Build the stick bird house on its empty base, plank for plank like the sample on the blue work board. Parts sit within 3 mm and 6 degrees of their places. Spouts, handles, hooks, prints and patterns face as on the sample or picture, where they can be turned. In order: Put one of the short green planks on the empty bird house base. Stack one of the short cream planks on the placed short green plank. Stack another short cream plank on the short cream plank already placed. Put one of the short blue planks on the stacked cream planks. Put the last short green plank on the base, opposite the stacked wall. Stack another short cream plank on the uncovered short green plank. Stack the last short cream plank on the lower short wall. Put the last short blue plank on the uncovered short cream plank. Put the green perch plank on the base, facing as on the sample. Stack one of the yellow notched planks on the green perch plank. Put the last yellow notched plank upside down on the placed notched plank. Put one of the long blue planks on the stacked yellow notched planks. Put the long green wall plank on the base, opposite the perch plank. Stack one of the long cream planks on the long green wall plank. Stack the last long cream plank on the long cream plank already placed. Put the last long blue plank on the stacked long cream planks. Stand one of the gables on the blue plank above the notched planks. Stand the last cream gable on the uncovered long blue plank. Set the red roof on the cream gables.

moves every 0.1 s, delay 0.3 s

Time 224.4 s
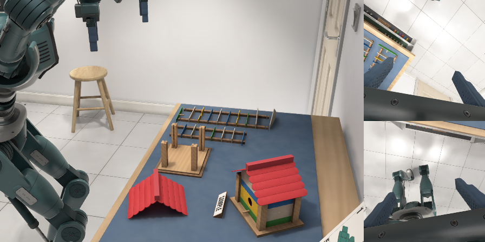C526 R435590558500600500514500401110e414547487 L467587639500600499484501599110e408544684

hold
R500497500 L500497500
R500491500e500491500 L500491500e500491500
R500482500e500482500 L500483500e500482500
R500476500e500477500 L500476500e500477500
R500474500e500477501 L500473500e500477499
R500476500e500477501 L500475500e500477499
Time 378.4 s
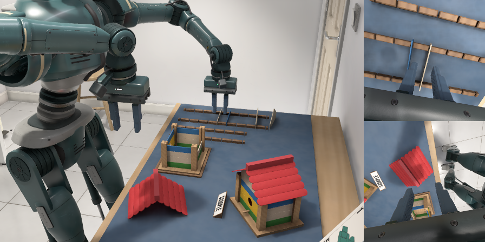C526 R468614464502600509403500525041e405545419 L535662588500600500403500525027e498583649

L499510508501499500500
L500513505
L500513502
L500511500
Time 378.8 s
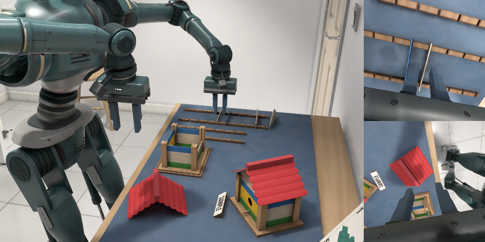C526 R468614464502600509403500525041e405545419 L534663590500600500403500524020e497583650

L500507500
hold
hold
L500500500500500500480
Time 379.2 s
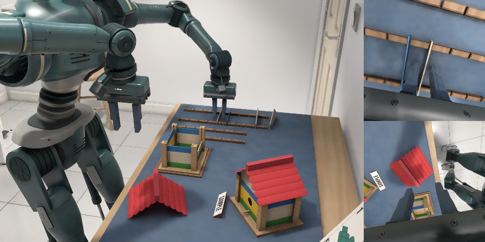C526 R468614464502600509403500525041e405545419 L535668591500600501403500524020e498585649

hold
hold
hold
L500499500
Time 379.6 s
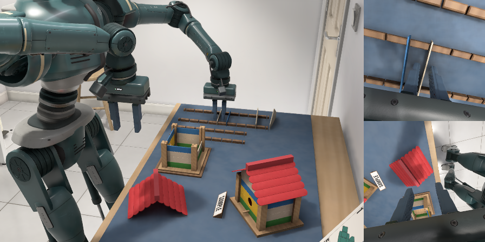C526 R468614464502600509403500525041e405545419 L534669591500600501403500524009e498585649

L500494500
L500487500
L500479500
L500473500
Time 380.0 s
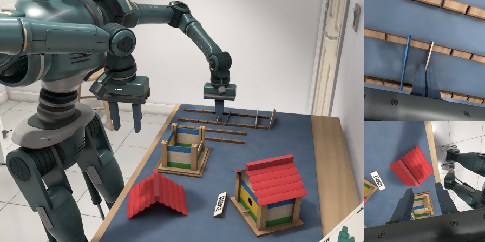C526 R468614464502600509403500525041e405545419 L535668591500600501403500524001e498584649

L500464499
L499456496
L496457486
L492465473
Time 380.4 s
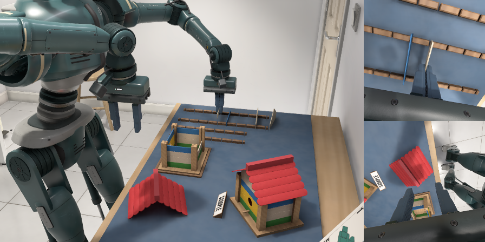C526 R468614464502600509403500525041e405545419 L535659591500600500403500524001e496581651

L488479462e520498480
L487491455e525499473
L486498452
L486500451
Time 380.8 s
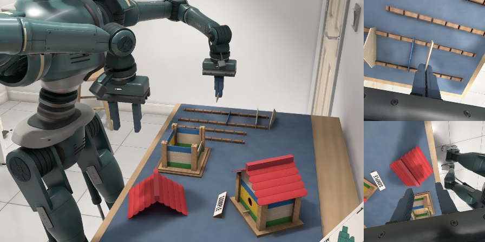C526 R468614464502600509403500525041e405545419 L532642583500600500403500524001e500579648

L486500451
L486500452
L486500451
L486501452
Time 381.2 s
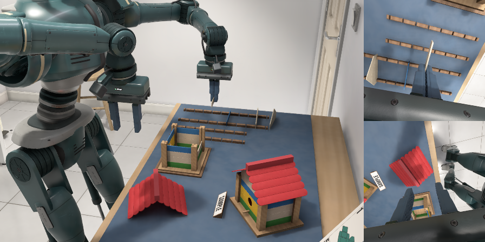C526 R468614464502600509403500525041e405545419 L526641562500600501403500524001e511581633

L486500452499500501500
L486500452
L486500452e508501453
L487500454e505500453
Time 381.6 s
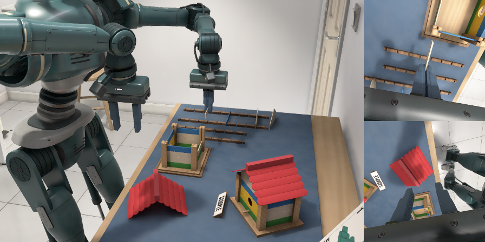C526 R468614464502600509403500525041e405545419 L520641542500600501403499524001e518583613

L489503462e502502461
L492507474e500504473
L496509486
L499509495
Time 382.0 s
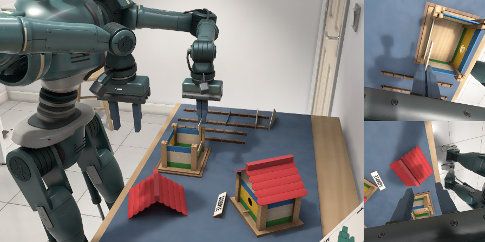C526 R468614464502600509403500525041e405545419 L514641522499600501403499524001e520584594

L500506500
hold
hold
L500500500
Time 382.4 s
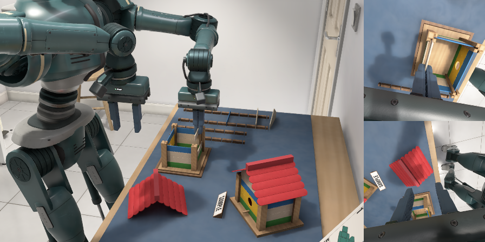C526 R468614464502600509403500525041e405545419 L512645516499600500403499524001e519585591

hold
L500502500
L500505500
L500507500
L500508500
L500512500
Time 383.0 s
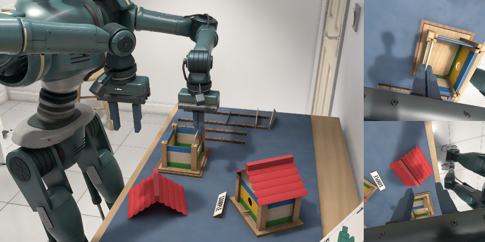C526 R468614464502600509403500525041e405545419 L512646517499600500403499524001e519586591

L500517500
L500520500
L500519500
L500515500
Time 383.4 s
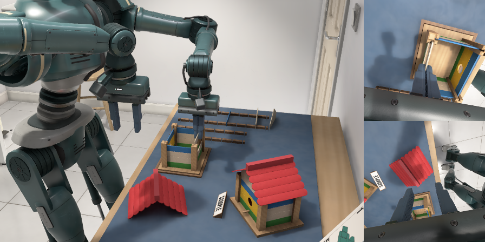C526 R468614464502600509403500525041e405545419 L512650517499600500403499524001e519588591

L501509500
L500505500
hold
L500500500
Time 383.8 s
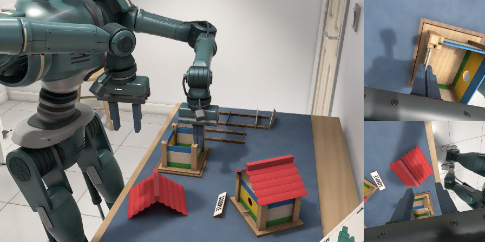C526 R468614464502600509403500525041e405545419 L512657517499600500403499524001e518592590

hold
L500500500500500500515
hold
hold
hold
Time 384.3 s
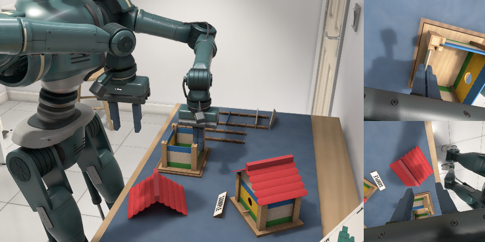C526 R468614464502600509403500525041e405545419 L512658517499600500403499524001e518592590

L500499500
L500492500
L500484500
L500472500
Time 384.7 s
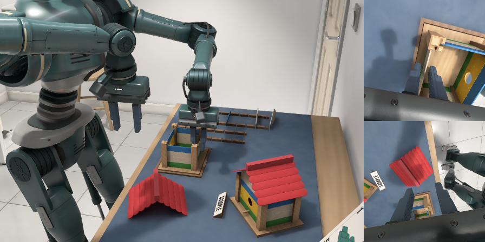C526 R468614464502600509403500525041e405545419 L512658517499600500403499524016e518592590

L502464503500500500511
L507468516
L513479531
L518491541
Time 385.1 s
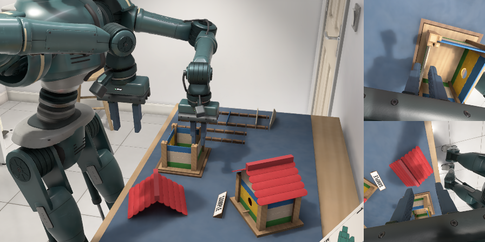C526 R468614464502600509403500525041e405545419 L512649517499600500403499524017e519587591

L520500546
L520504548
L520505548
L521504548
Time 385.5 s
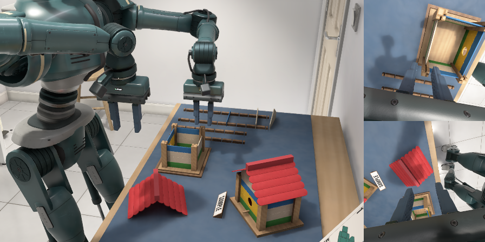C526 R468614464502600509403500525041e405545419 L518641530499600500403499524027e519583608

L521504548
L520504547
L521505548501500499500
L521504548e481494532
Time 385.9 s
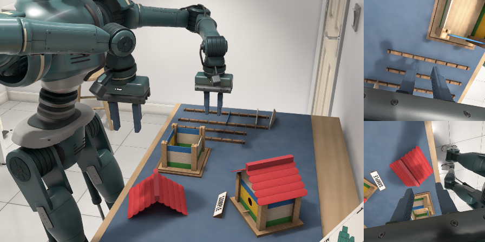C526 R468614464502600509403500525041e405545419 L527643551499600500403499524027e513583626

L520505547e481493529
L519510545
L518517541
L512527528
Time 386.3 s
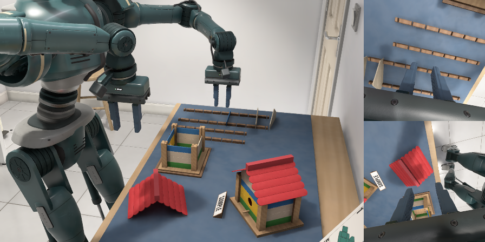C526 R468614464502600509403500525041e405545419 L536645571500600500403500524027e505580640

L506534514500500500500
L503530505
L501521501
L500510500
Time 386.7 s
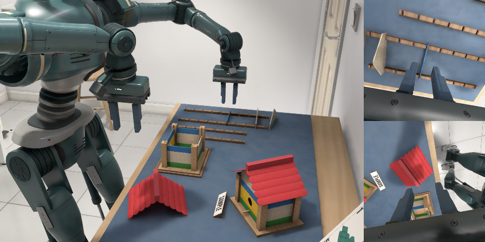C526 R468614464502600509403500525041e405545419 L542654586500600500403500524027e501583645

hold
hold
hold
L500504504500500500493
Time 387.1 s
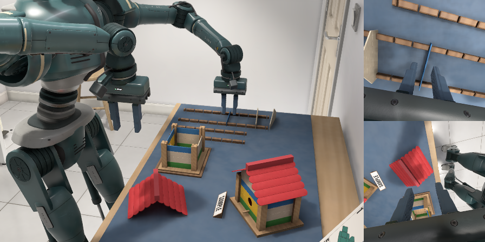C526 R468614464502600509403500525041e405545419 L543662586500600500403500524027e502584645

L499508507
L499512506
L500513503
L500512501
L500509500
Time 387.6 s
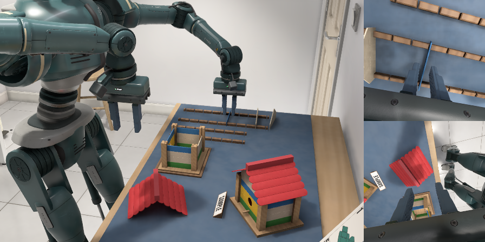C526 R468614464502600509403500525041e405545419 L543664588500600500403500524020e501585645

hold
hold
L500500500500500500480
hold
